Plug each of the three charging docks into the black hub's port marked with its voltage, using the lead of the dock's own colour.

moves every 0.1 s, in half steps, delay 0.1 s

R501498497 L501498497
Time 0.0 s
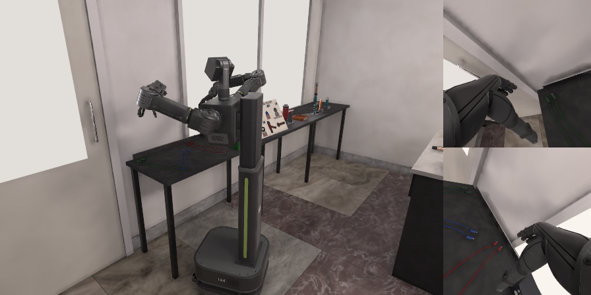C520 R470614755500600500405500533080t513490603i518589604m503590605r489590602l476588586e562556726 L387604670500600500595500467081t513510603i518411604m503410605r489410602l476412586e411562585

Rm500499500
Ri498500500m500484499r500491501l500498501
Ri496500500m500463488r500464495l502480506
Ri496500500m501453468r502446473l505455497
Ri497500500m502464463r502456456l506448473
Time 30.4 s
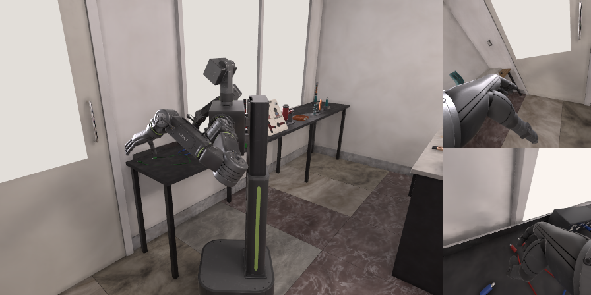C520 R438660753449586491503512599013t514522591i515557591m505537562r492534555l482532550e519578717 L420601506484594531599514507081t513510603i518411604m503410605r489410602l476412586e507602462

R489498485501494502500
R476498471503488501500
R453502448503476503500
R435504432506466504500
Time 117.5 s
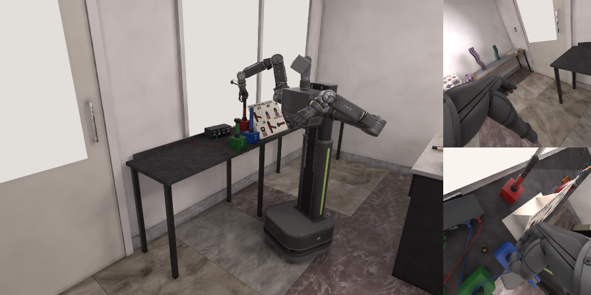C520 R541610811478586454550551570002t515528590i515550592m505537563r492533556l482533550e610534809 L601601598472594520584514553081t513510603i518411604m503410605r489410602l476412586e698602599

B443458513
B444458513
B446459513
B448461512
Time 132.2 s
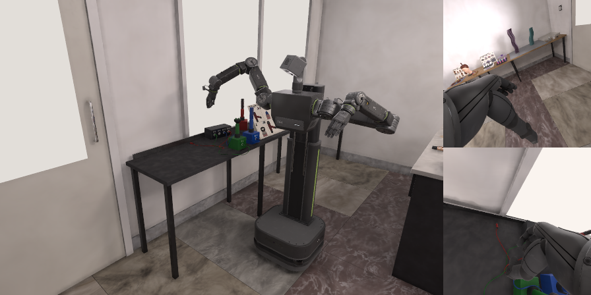C520 R477609742494596473470524592013t514521591i514557592m505537563r492533556l482533550e552538763 L627601560466594508556514581081t513510603i518411604m503410605r489410602l476412586e716602600

R498514516498500505500e504518520
R494532531494498511500e512540543
R488558553492496521500e523574571
R482580573489496529500e530596583
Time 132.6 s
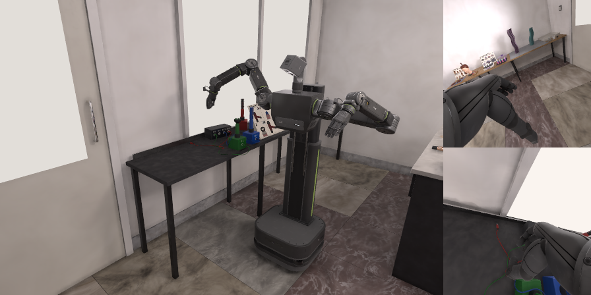C520 R476614746489595470467525591013t514521591i514557592m505537563r492533556l482533550e554544768 L627601560466594508557514581081t513510603i518411604m503410605r489410602l476412586e716602600

R477598582489498533500e530594572
R474608586491500534500e521578552
R471612583495504533500
R468612577496510530500
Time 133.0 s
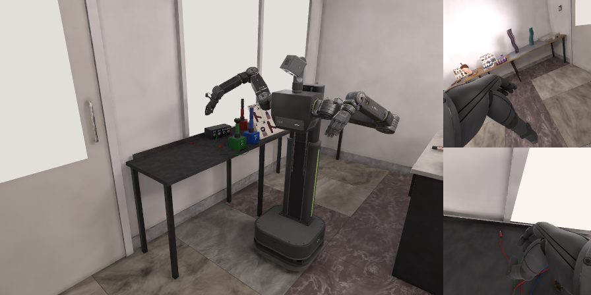C520 R470631760472589465462524590013t514521591i514557592m505537563r492533556l482533550e557558779 L627601561466594508557514581081t513510603i518411604m503410605r489410602l476412586e716602600

R466614572501516526500
R461616565507522521500
R456612554515528513500
R452608541520536506500
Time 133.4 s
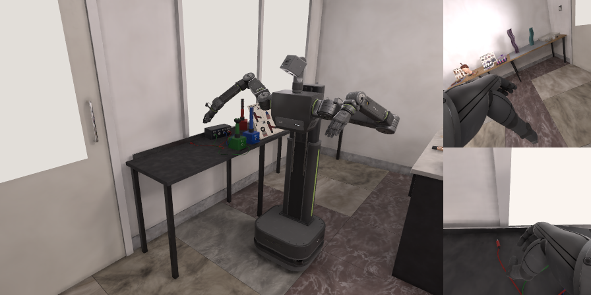C520 R464650772458586470470518594013t514521591i514557592m505537563r492533556l482533550e551569781 L627601561466594508557514581081t513510603i518411604m503410605r489410602l476412586e716602600

R451602528522540501500
R451598522523542497500
R452592519522540495500
R457586517519534494500
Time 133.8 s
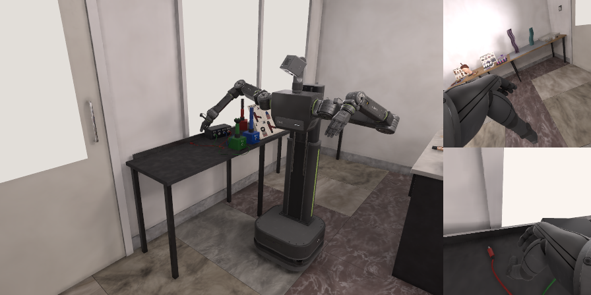C520 R455667777455589490491507599013t514521591i514557592m505537563r492533556l482533550e533581776 L627601561466594508557514581081t513510603i518411604m503410605r489410602l476412586e716602600

R468568512515524495500
R480546509510516498500
R490524507
hold
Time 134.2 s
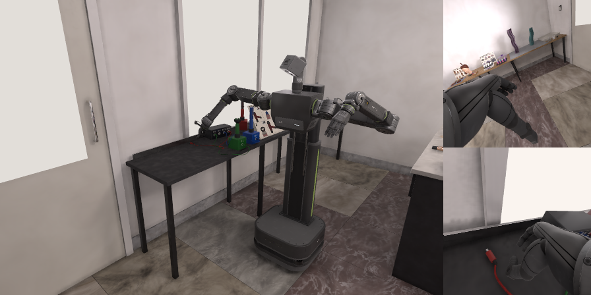C520 R451676779456590500502501600013t514521591i514557592m505537563r492533556l482533550e524588770 L627601561466594508557514581081t513510603i518411604m503410605r489410602l476412586e716602600

hold
hold
hold
R493506499
R481512497
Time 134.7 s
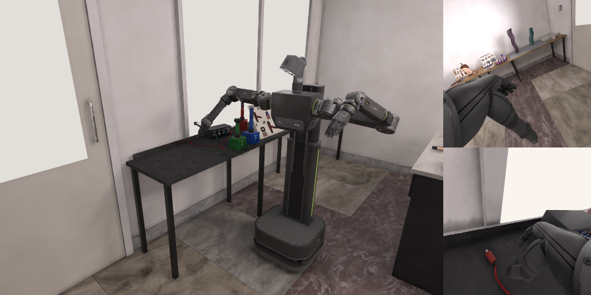C520 R450677779456590501503500600013t514521591i514557592m505537563r492533556l482533550e523588769 L627601561466594508556514581081t513510603i518411604m503410605r489410602l476412586e716602600

R465524496502502499500
R453532492
R448540492502504499500
R456540493
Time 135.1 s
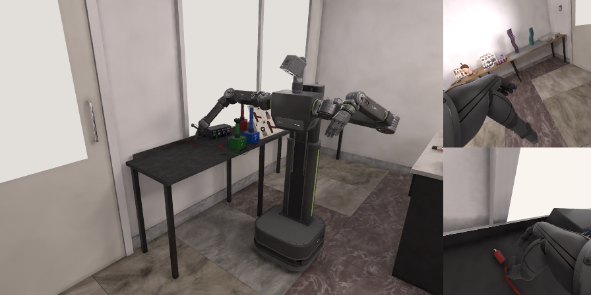C520 R443682778456590502504500600013t514521591i514557592m505537563r492533556l482533550e517594763 L627601561466594508556514581081t513510603i518411604m503410605r489410602l476412586e716602600

R470538496
R484532498
R496526500
R500518500
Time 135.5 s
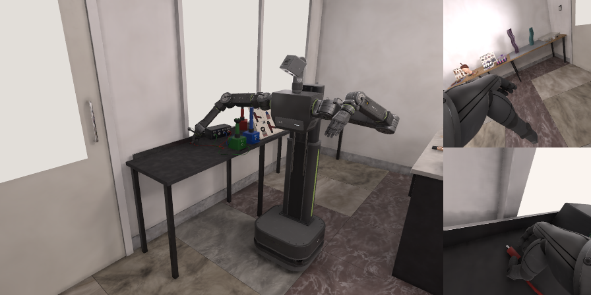C520 R439688778457590503505499600013t514521591i514557592m505537563r492533556l482533550e512599758 L627601561466594508556514581081t513510603i518411604m503410605r489410602l476412586e716602600

hold
hold
hold
Rt500501500i500497500
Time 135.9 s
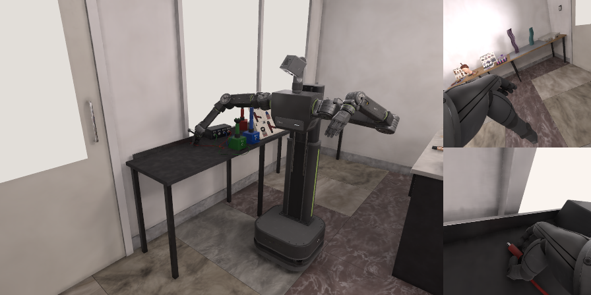C520 R439689777456590503505499600013t514522591i514557592m505537563r492533556l482533550e512600757 L627601561466594508556514581081t513510603i518411604m503410605r489410602l476412586e716602600

Rt500501499i500498499
Rt501508497i502491496m500500498r500501498l500500499
Rt502515493i503485492m500500497r500500497l500500498
Rt502518492i503483491
Rt501512495i501490495m500500497r500500498l501500498
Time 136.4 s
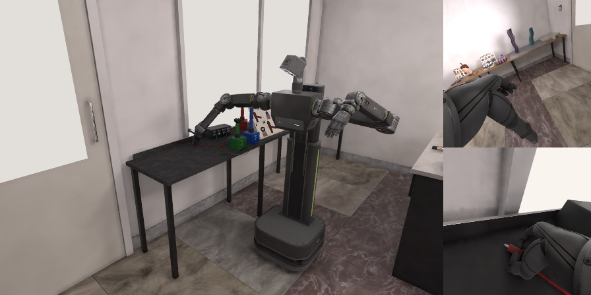C520 R439689778456590503505499600002t515528588i516550589m505537560r492534553l482533548e512600757 L627601561466594508556514581081t513510603i518411604m503410605r489410602l476412586e716602600

Ri501490496m500500497r500500498l501500498
Rt502513493i503487493r500500498
Rt502513492i503486491m500500497r500500498l500500498
Rt502514491i503485490r500500498l500500498
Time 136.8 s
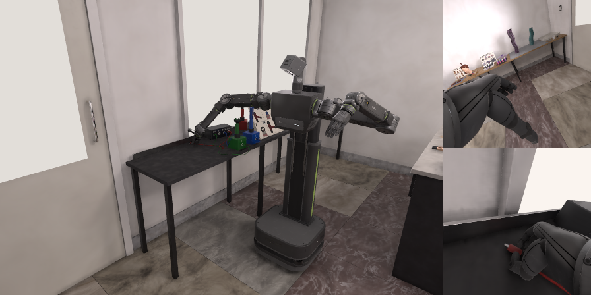C520 R439689777456590503505499600001t515529589i515550590m506537557r492533551l483533546e512600757 L627601561466594508556514581081t513510603i518411604m503410605r489410602l476412586e716602600

Rt502517490i504482489m500500498r500500498
Rm500500498r500500498l500501498
hold
hold
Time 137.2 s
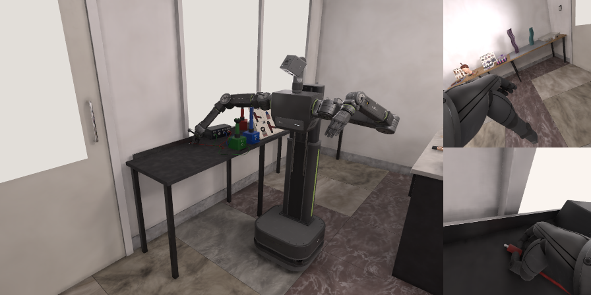C520 R439689778456590503505499600001t515529589i515549591m506537554r492533549l482534544e512600757 L627601561466594508556514581081t513510603i518411604m503410605r489410602l476412586e716602600

Rt502518489i504482487m500501498r500501499l500501499
hold
hold
R502494499
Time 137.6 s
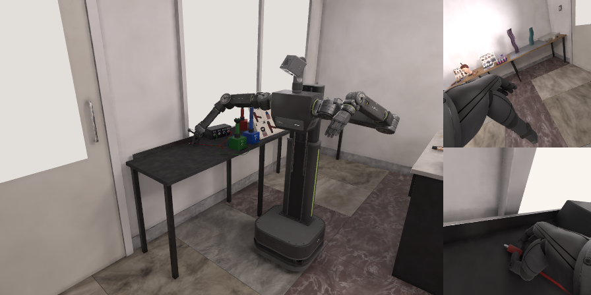C520 R439689778456590503505499600002t515529589i515549591m506538553r492534548l482535543e512600757 L627601561466594508556514581081t513510603i518411604m503410605r489410602l476412586e716602600

R504486494497498499500r499501499
R508470483493496499500
R515454469488492497500
R524438450480486494500
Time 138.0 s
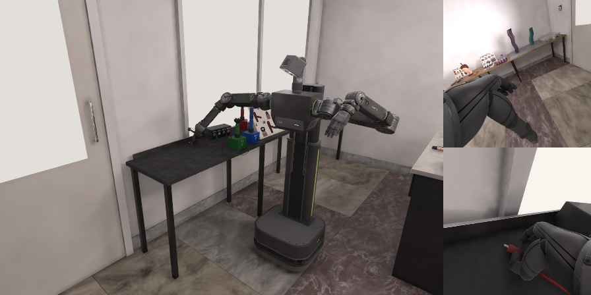C520 R440685775457590499503502600001t514529590i515549591m506538552r491535547l482535543e514596760 L627601561466594508557514581081t513510603i518411604m503410605r489410602l476412586e716602600

R530430430474482490500
R536428414468476488500
R539430406468474486500e555468550
R541436403465472485500e549478542
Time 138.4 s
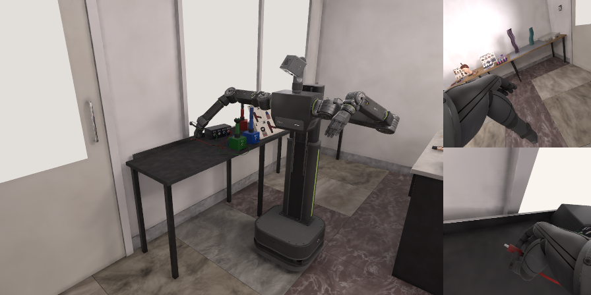C520 R446674762464591481492518598001t514529590i516549591m506538552r491535547l482535543e522589769 L627601561466594508556514581081t513510603i518411604m503410605r489410602l476412586e716602600

R540440402464470483500e541484532
R540442402465470480500
R537442401467468480500
R536442399469468479500
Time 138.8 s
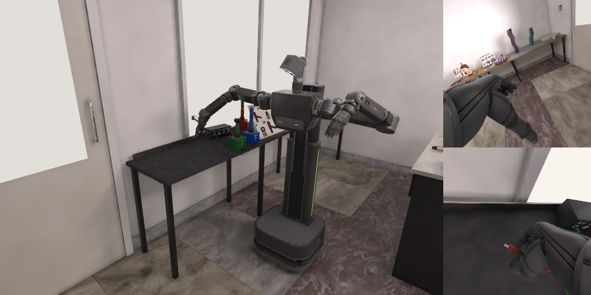C520 R452664745478588459480537591001t514529590i516549591m506538552r491535547l482535543e528586773 L627601561466594508556514581081t513510603i518411604m503410605r489410602l476412586e716602600

R534442398470468476500
R529440398475468474500
R524440400479470472500
R515448415485474476500
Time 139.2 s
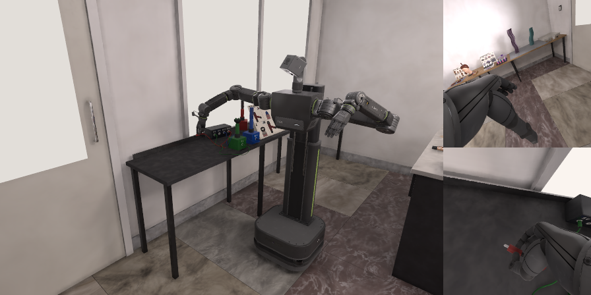C520 R458654727499583444471553580001t514529590i516549591m506538552r491535547l482535543e527586773 L627601561466594507556514581081t513510603i518411604m503410605r489410602l476412586e716602600

R508460433491482480500t504518490r500501500
R502474460495488489500
R501486482498494495500
R502494495
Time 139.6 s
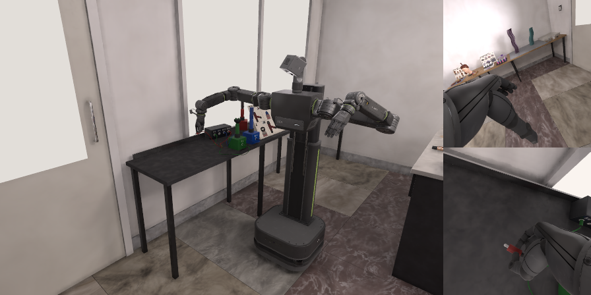C520 R459649719510581442469558575001t514529590i516549591m506538552r491536547l482535543e523588770 L627601561466594508557514581081t513510603i518411604m503410605r489410602l476412586e716602600

hold
hold
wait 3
B496499500
B488497500
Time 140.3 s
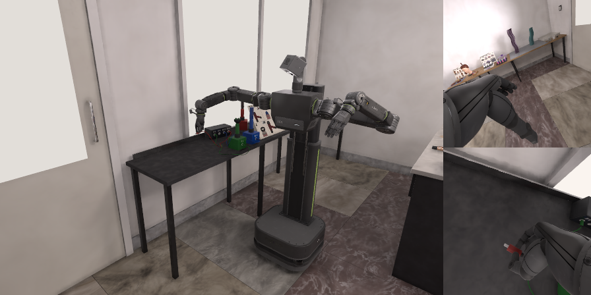C520 R459649719511580442469559575001t515529590i516549591m506538552r491536547l482535543e524588770 L627601561466594508556514581081t513510603i518411604m503410605r489410602l476412586e716602600

B479494500
B470492500
B462490500
B456488500
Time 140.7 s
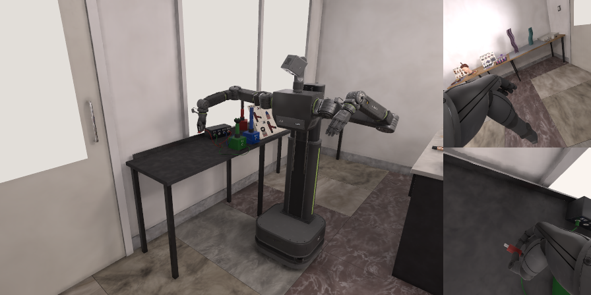C520 R464649728511580442469559575001t515529590i516549591m506538552r491536547l482535543e530587782 L632601570466594508557514581081t513510603i518411604m503410605r489410602l476412586e722602612

B450487500
B444486501
B440484501
B437483500
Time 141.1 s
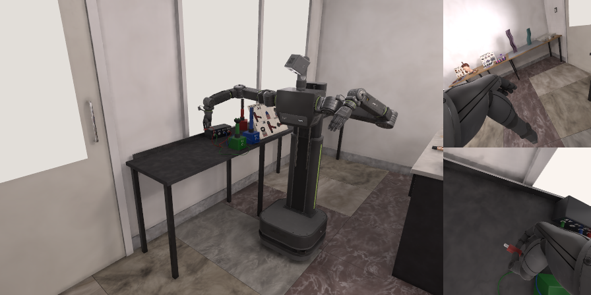C520 R475649749511580442469559575001t515529590i516549591m506538552r491536547l482535543e541588804 L643601591466594508556514581081t513510603i518411604m503410605r489410602l476412586e734602634

B434483500
B433483500
B434482500
B436483500
